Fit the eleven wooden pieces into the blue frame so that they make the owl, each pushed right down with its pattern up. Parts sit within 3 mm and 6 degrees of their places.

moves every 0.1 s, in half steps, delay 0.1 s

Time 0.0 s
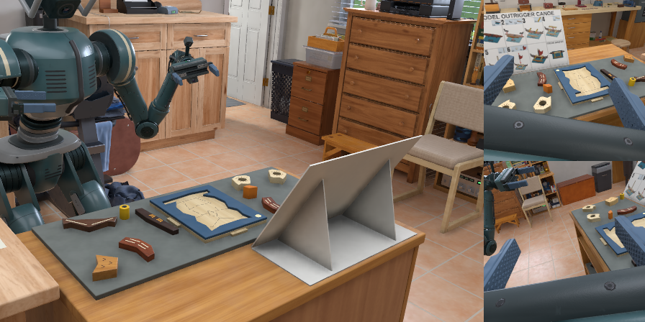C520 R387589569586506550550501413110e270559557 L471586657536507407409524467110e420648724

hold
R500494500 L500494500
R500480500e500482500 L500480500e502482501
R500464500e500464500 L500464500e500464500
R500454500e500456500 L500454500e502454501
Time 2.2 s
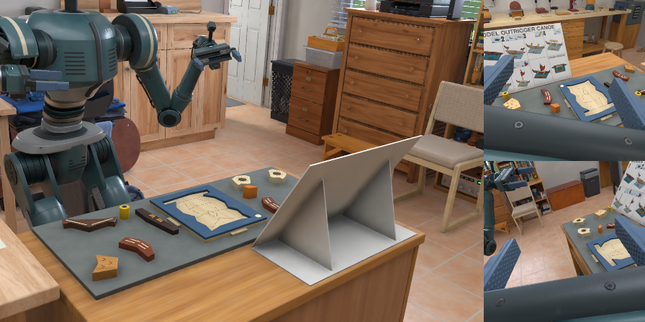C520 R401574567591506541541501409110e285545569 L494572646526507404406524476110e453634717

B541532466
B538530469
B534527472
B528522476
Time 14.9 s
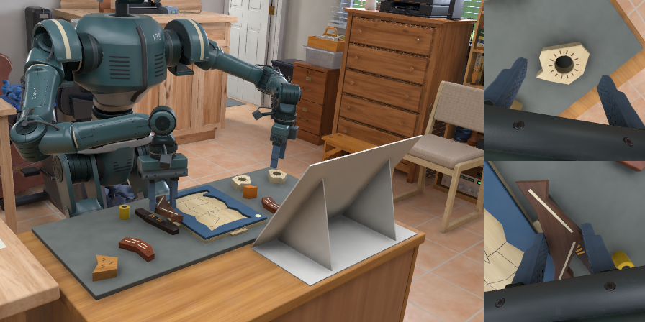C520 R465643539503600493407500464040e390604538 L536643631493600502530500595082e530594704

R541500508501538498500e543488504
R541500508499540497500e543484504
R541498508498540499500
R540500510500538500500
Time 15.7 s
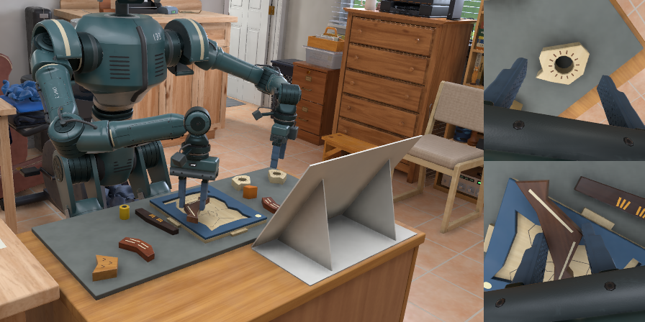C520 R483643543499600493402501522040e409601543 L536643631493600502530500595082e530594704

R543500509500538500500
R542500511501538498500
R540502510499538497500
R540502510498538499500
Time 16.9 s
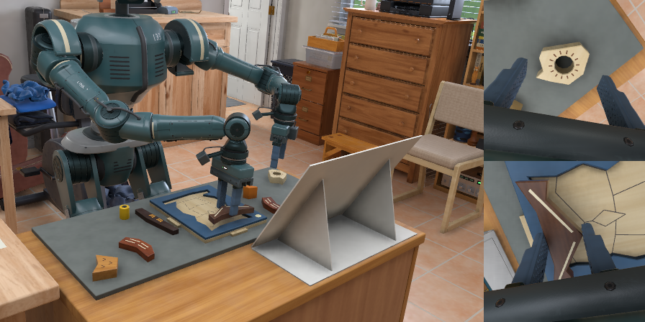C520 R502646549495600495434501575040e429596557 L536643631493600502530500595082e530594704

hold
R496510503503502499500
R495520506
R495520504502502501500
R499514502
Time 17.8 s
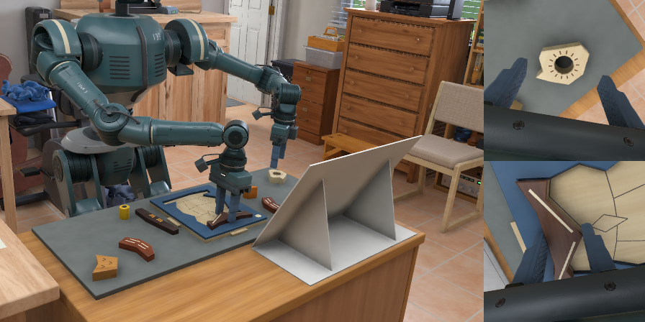C520 R501652549495600496435500576040e429598558 L536643631493600502530500595082e530594704

R500510500
R500502500
hold
R500500500
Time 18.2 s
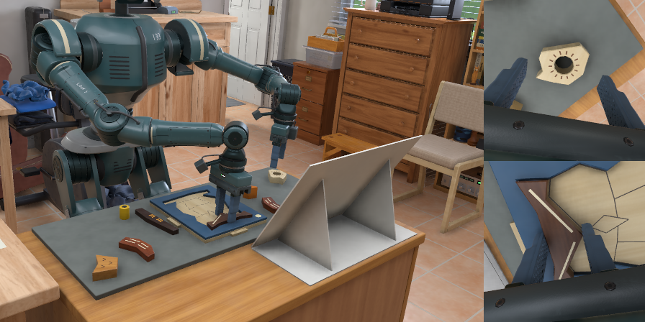C520 R501652549495600496435500576040e429598558 L536643631493600502530500595082e530594704

hold
hold
R500500500500500500511
hold
hold
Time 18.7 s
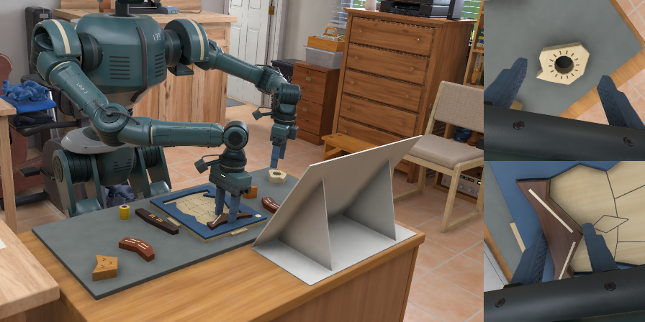C520 R501652549495600496435500576051e429598558 L536643631493600502530500595082e530594704

hold
R498492499
R496476498
R482466484495496504500
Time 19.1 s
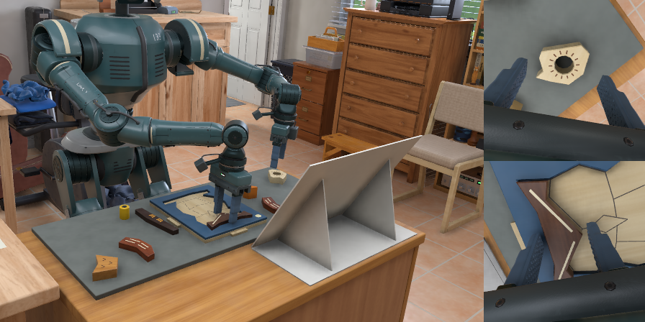C520 R501649549495600496435500576051e428597557 L536643631493600502530500595082e530594704

R456466463490490511500
R436474446486486518540
R427484437484484518540
R422490434481484519540e451482452
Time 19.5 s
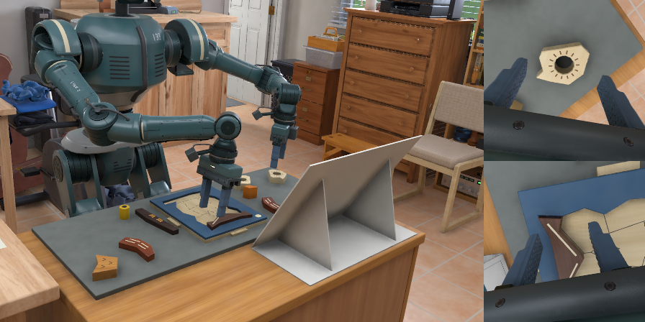C520 R489644539486598485428500570063e421596549 L536643631493600502530500595082e530594704

R420494433479484518540e447470447
R420498433479484518537e447466450
R422500434479484518500e445472458
R422502434480484517500e444478464
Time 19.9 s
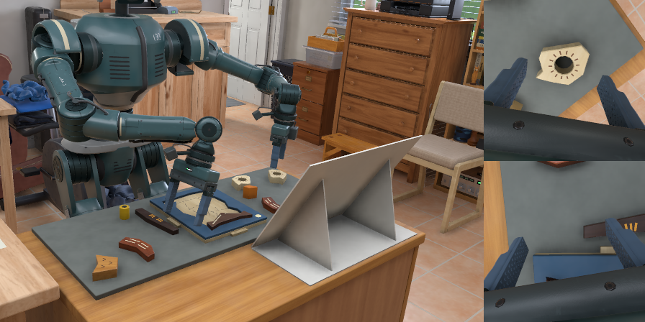C520 R472643524476591467420501560099e409590538 L536643631493600502530500595082e530594704

R424502435481484515500
R428504439479486514500
R437506449480488512500
R452508459485490510500
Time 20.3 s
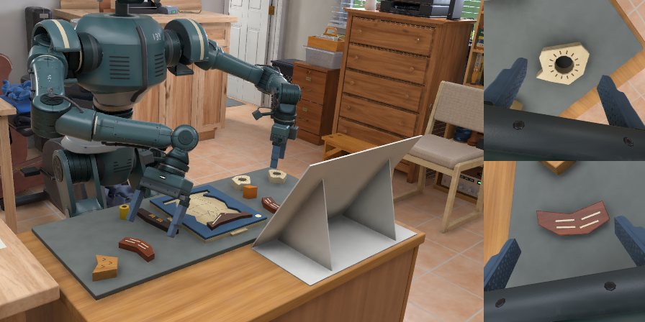C520 R456644510472582451414501551109e397587533 L536643631493600502530500595082e530594704

R466510471490492506500
R480508483494496503500
hold
hold
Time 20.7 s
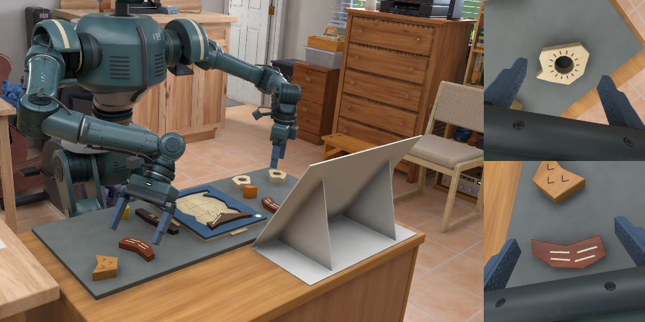C520 R451645506471579445412501548109e393587531 L536643631493600502530500595082e530594704

hold
R504512497
R505526496502500501500
R504534497
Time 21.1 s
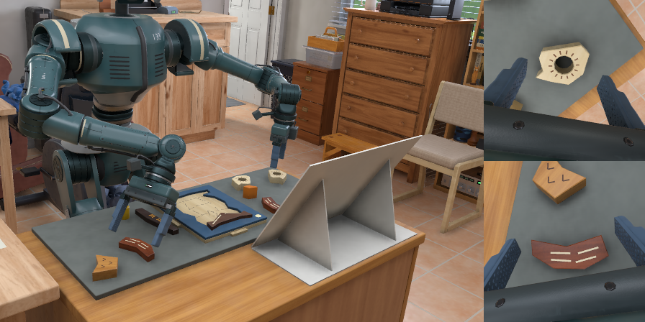C520 R452648505470579446412500548109e394589532 L536643631493600502530500595082e530594704

R503532499
R500524500
R500514500
hold
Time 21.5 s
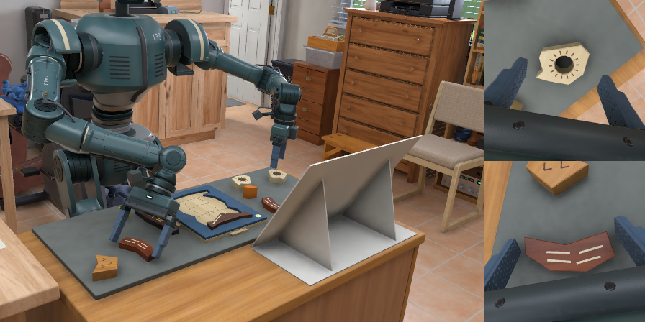C520 R452653505470579446412500548109e395591533 L536643631493600502530500595082e530594704

hold
R500500500500500500460
R500500500500500500460
R500500500500500500460
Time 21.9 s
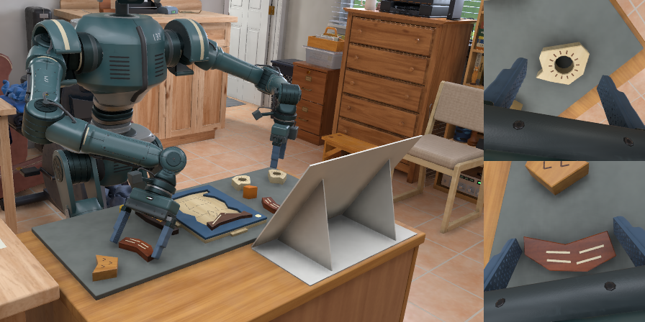C520 R452653505470579446412500548098e395591533 L536643631493600502530500595082e530594704

R500498500500500500460
R500498500500500500490
R500500500500500500490
R500500500500500500490
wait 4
R501486503500496500500
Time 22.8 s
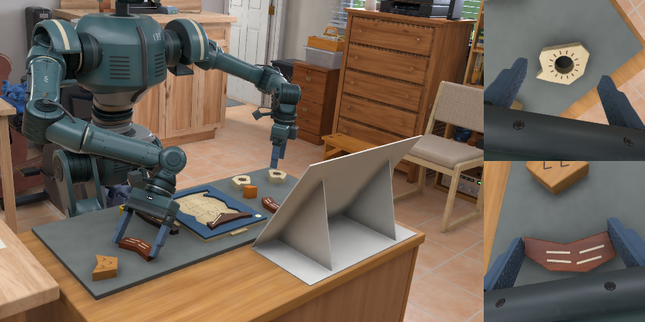C520 R452653505470579446412500548094e395591533 L536643631493600502530500595082e530594704

R505474507500488500500
R509476514500478500500
R509484521500470500500
R512490524500466500500
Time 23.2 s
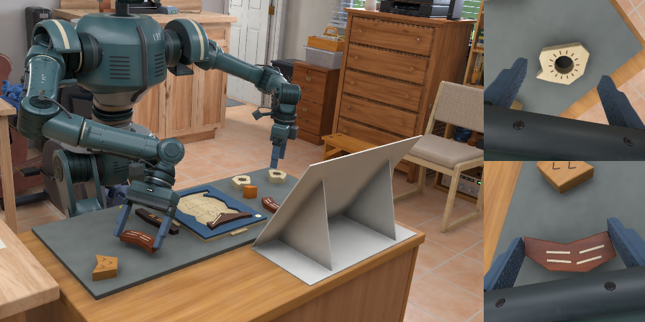C520 R453649508479579442406500534094e392588531 L536643631493600502530500595082e530594704

R514494525500464500500
R514494525500462500500
R514496525502464501500
R514496525502464501500
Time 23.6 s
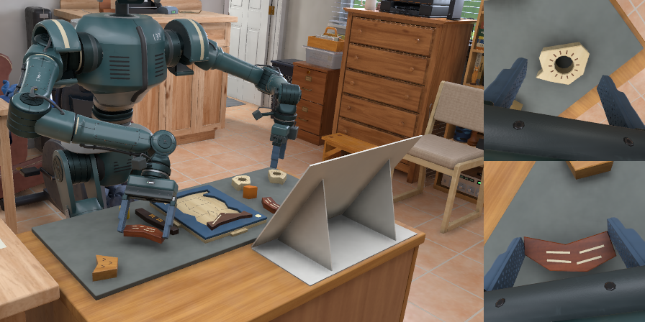C520 R456647514496579438400500507094e387587530 L536643631493600502530500595082e530594704

R514498525500462500500
R514498525500462500500
R514498525500464500500
R514498525500464500500
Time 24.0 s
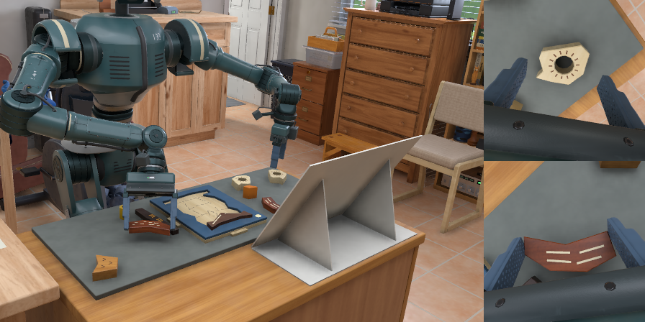C520 R459647519513578439402500479094e383585529 L536643631493600502530500595082e530594704

R513498527502464501500e480486494
R514498525500464500500e482486495
R514498525500464500500e480488496
R513498527500462500500
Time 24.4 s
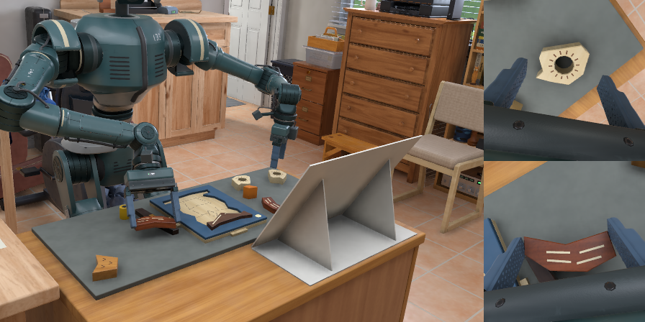C520 R462646525529578445412499453094e379583528 L536643631493600502530500595082e530594704

R513500527502462501500
R513500527502462501500
R513498527501464498500
R513498527501464498500
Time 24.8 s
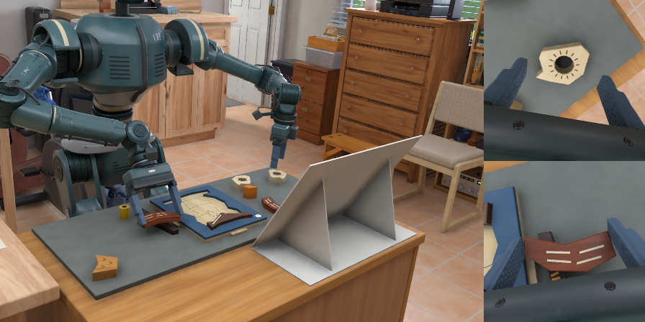C520 R465646531543578456429500430094e374581528 L536643631493600502530500595082e530594704

R512500529500462500500
R513500527500462500500e490482497
R513500527500464500500
R513498527502464501500
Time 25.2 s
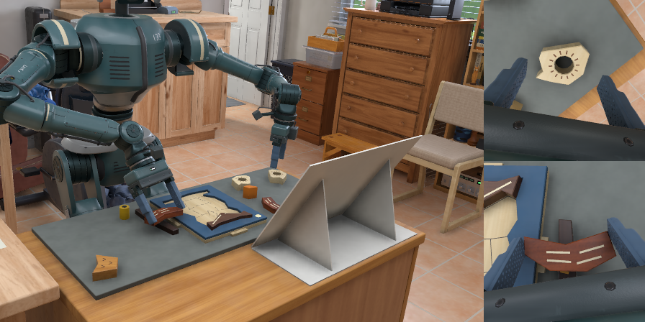C520 R468646537554578469451499413094e372578527 L536643631493600502530500595082e530594704

R512500529502464501500
R512500529500462500500
R510500528500462500500
R511498526500464500500
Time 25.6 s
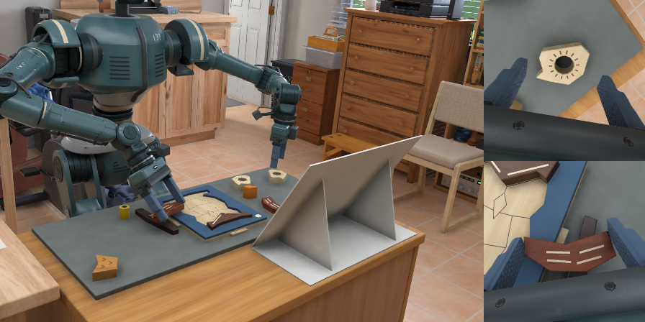C520 R470646543560579485477499403094e371576527 L536643631493600502530500595082e530594704

R513500527500464500500e509474496
R512500529500462500500
R510500528500462500500
R510500528502464501500
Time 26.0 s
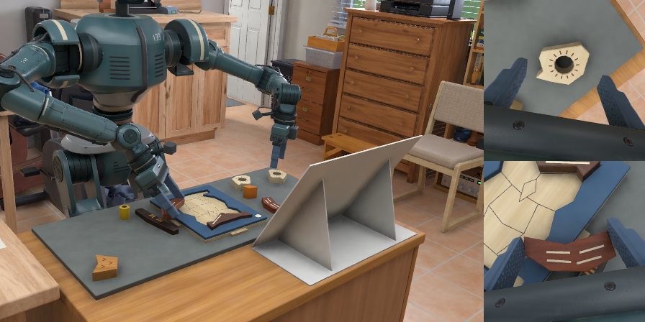C520 R473646549562578502505499400094e374570526 L536643631493600502530500595082e530594704

R510500528502462501500
R510500528500462500500
R511500526500462500500e529482502 Le499500502
R511502526499464502500e521500502
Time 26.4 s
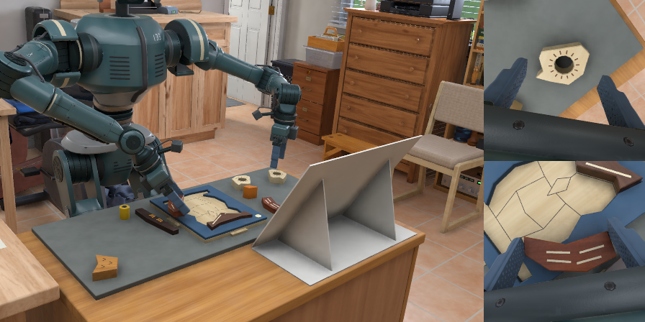C520 R475645555559579520533499405094e380564526 L536643631493600502530500595082e530594704

R509502530500462500500
R509500530500462500500
R507500529500462500500
R507502526500464500500
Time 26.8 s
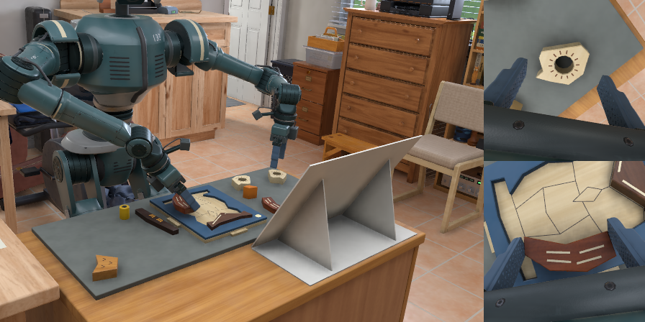C520 R477646561551579535557499418094e384569527 L536643631493600502530500595082e530594704

R507504522500470500500
R507504517500478500500
R505504512500484500500
hold
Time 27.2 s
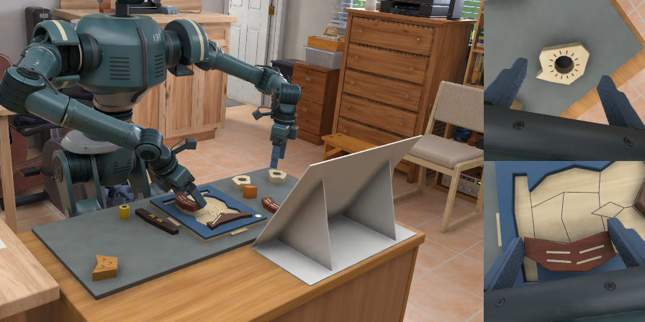C520 R479646565544579543571499430094e387573527 L536643631493600502530500595082e530594704

hold
hold
R502506496501498498500
R505510496501496498500
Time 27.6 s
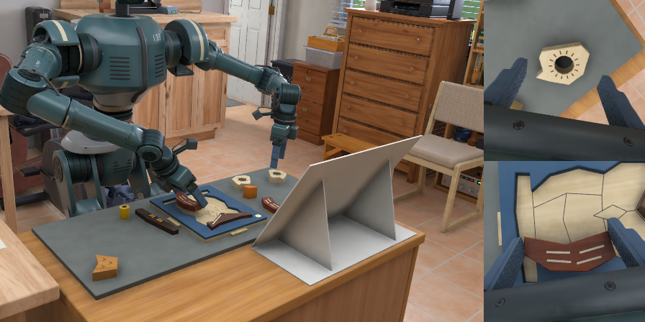C520 R479647565544579544572499430094e387574528 L536643631493600502530500595082e530594704

R504514497
R501514498
R498514499
R500514500
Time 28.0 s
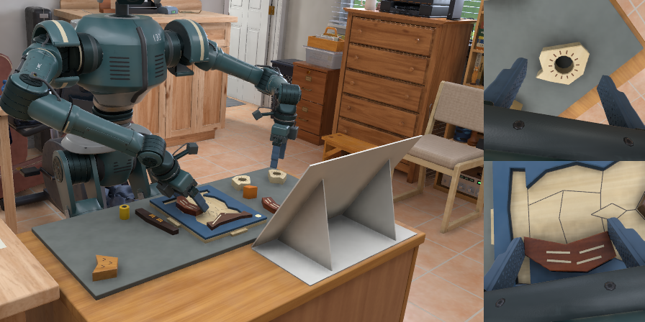C520 R479650565543578545573499431094e387577528 L536643631493600502530500595082e530594704

R500514500
R500516500
R500512500
R498506499
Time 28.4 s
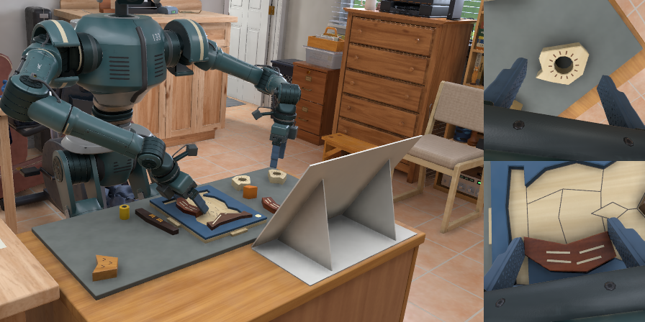C520 R479650565544578545573499431094e387577528 L536643631493600502530500595082e530594704

R498504499
hold
hold
L499514497500498500500
L499530497
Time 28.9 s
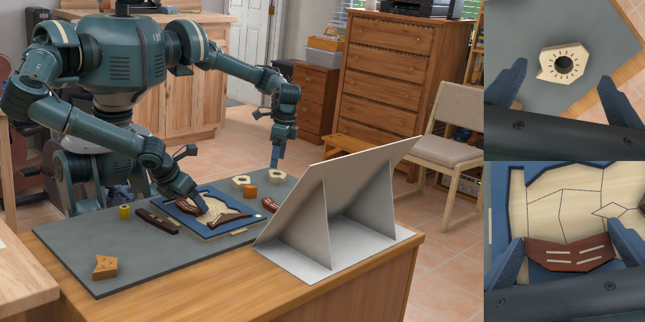C520 R479650565544578545573499431094e387577528 L536643631493600502530500596082e530594704

L499542497
L501544498
L500532500
L500514500
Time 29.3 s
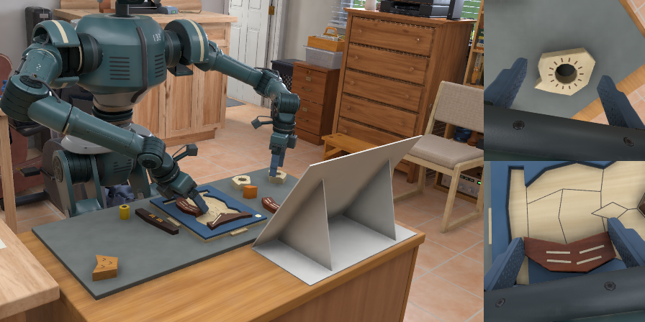C520 R479650565544578545573499431094e387577528 L536652631493600502529500596082e529597703

L500506500
hold
hold
R500504500500500500511 L500498500501500498460
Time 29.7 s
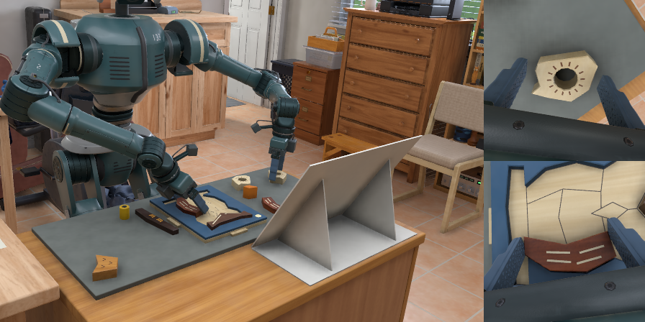C520 R479650565544578545573499431094e387577528 L536653631493600502529500596082e529597703

L500498500501500498460
L501500498500500500460
hold
L500500500
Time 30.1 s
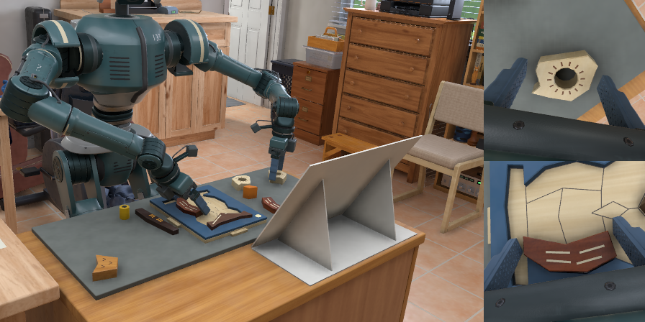C520 R479651565544578545573499431105e387577528 L536653630494600502529500596082e529597703

L500500500500500500460
L500500500500500500460
L500500500500500500490
L500500500500500500490
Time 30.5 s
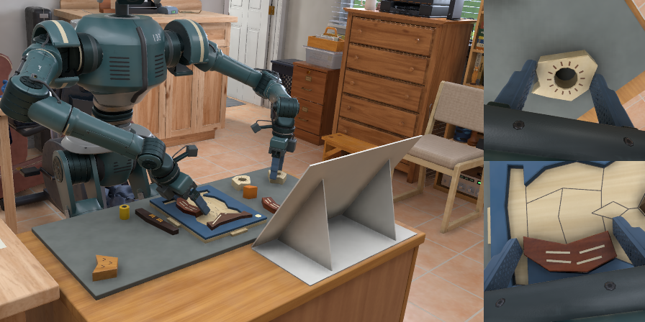C520 R479651565544578545573499431105e387577528 L536653630494600502529500596063e529597703

L500500500500500500490
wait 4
R497482501 L498480499500498500500
R496462503 L497460494500494500500
R488440510500496500500 L488452480500482500500
R479426518500490500468 L479458466500470500500
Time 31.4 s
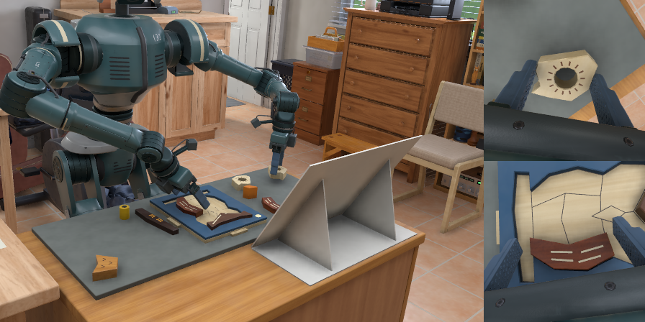C520 R478643566543578545573499432105e385573527 L535646629493600502523500597063e530596702

R465420527503484499500e467454494 L476470460500464500500
R453426538503480499500e463460494 L474482459500462500500
R441440548503476499500 L475490457500462500500
R434454553503474499500 L475492457500464500500
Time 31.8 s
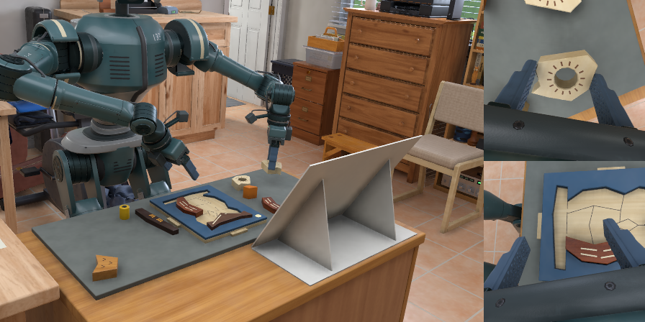C520 R468628573537577551582499443077e377565526 L530641620493600500495499600063e530600693

R434470553504474500500 L475494457500462500500e504504462
R440484545504476500500 L476496460500462500500e505498464
R455496535503482499500 L477496458497462501500e503500465
R472504524503488499500 L477496458497462501500e503498463
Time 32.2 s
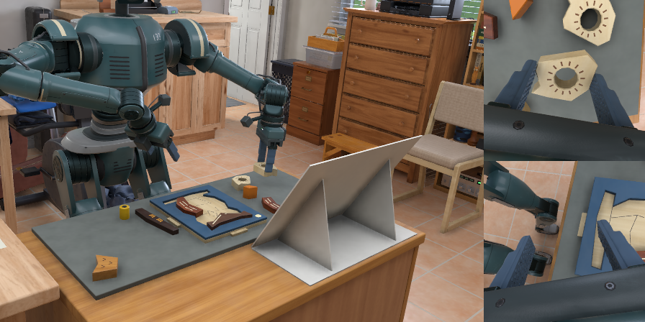C520 R455623583528576558591499458073e370564526 L524640611493600498467500594063e531601685

R485506512 L477496458500462500500e503500461
R495502504 L477498458500462500500
R500500500500498500500 L477498458498462499500
L477498458498462499500e500496462
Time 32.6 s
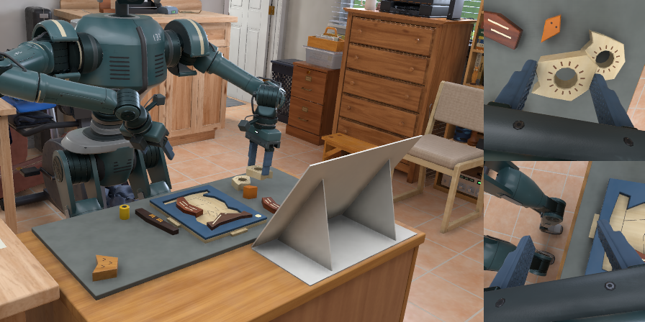C520 R453624584526576560592499460073e370565526 L519640602494600496441500581063e530602676

L477498458500462500500e499492459
L479498459500462500500
L478500461500462500500
L479500459498462499500e492502460
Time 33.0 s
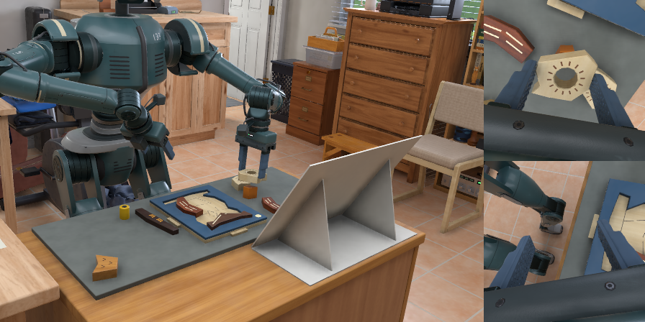C520 R454624584526576560592499461073e370565526 L515639593496600495421500561063e529602667

L479500459498462499500e497492462
L477500458500462500500e494494461
L478500461499462502500e486504459
L478500461500462500500
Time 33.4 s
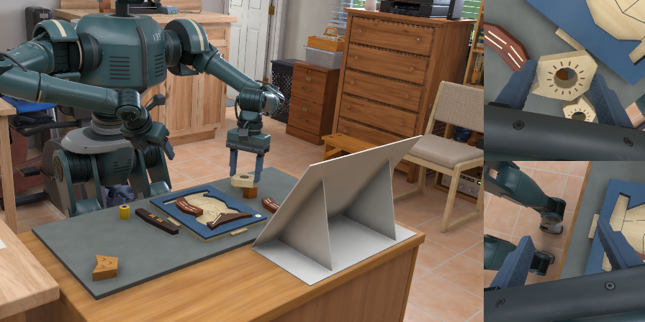C520 R454624584526576560592499461073e370565526 L510639584497600494407500536063e527602658

L478500461500462500500
L478500461498462499500
L479500462498462499500e488492462
L479500462500462500500e490486463
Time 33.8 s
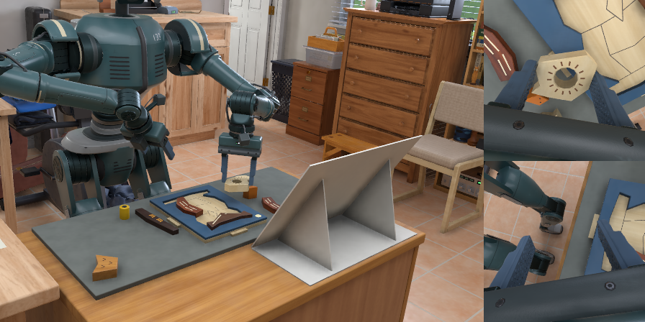C520 R454624584526576560592499461073e370565526 L505640575500600493400500508063e524602649

L479500462500462500500
L478500461498462499500
L477500463498462499500
L478502464500462500500
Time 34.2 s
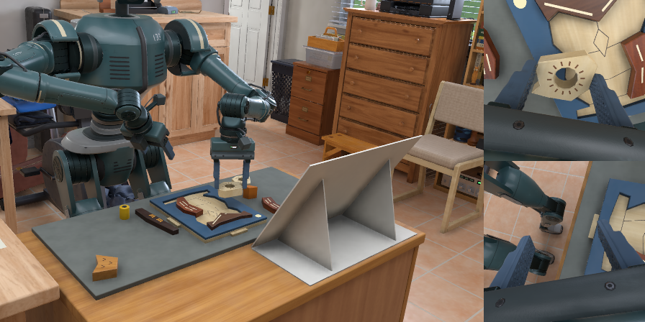C520 R454624584526576560592499461073e370565526 L500640567502600493402500479063e519601641

L479502462500462500500
L479502462498462499500
L477502463498462499500
L477502466500462500500
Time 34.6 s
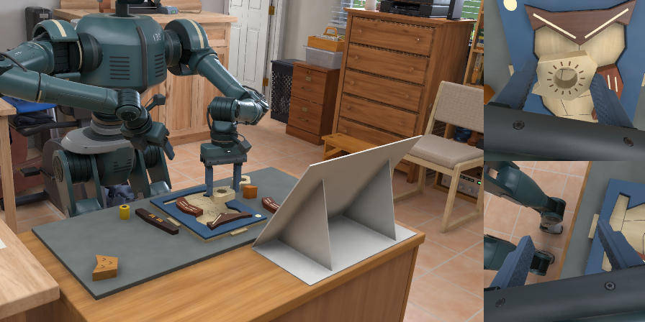C520 R454624584526576560592499461073e370565526 L496640559504600494412500452063e513601633

L478502464500462500500
L478504464497464501500
L479504466498466499500
L481504472500468500500
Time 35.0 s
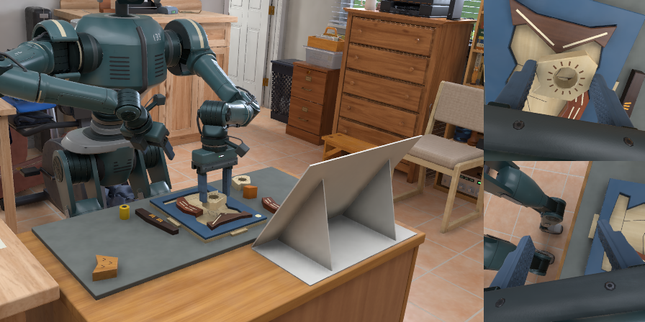C520 R454624584526576560592499461073e370565526 L491641551505600495429500430063e506600625

L484506478500476500500
L490506485500486500500
L497504494500494500500
hold
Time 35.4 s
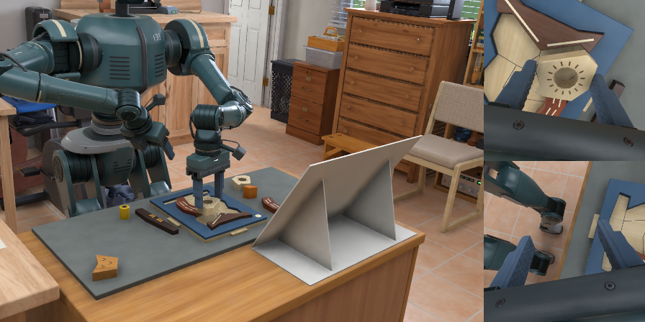C520 R454624584526576560592499461073e370565526 L489642548505600496438500421063e502599622

L500500500
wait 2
L501506503
L503512504499498502500
L503514504
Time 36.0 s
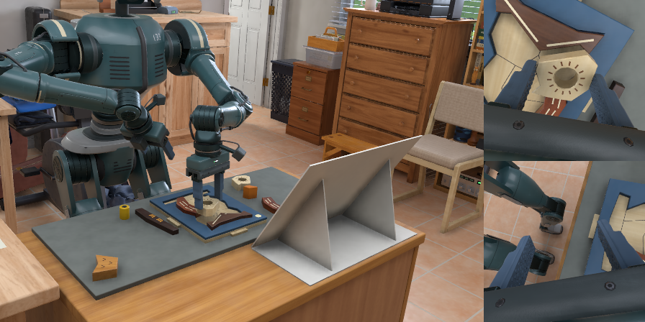C520 R454624584526576560592499461073e370565526 L489644548505600496439500421063e502600622

L503514504
L501514503
L500516500
L500516500
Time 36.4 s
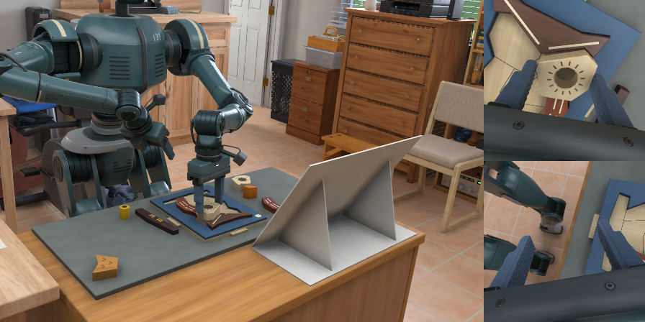C520 R454624584526576560592499461073e370565526 L489647548504600496439499421063e502602623

L500516500
L500516500
L500518500
L500516500
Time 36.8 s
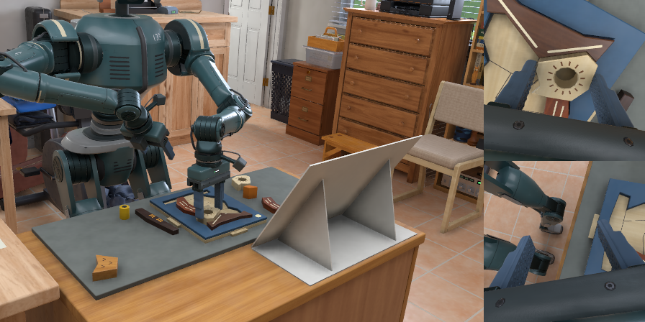C520 R454624584526576560592499461073e370565526 L489650548504600496439499421063e502603624

L499514502
L500508500
L499504502
L499502502
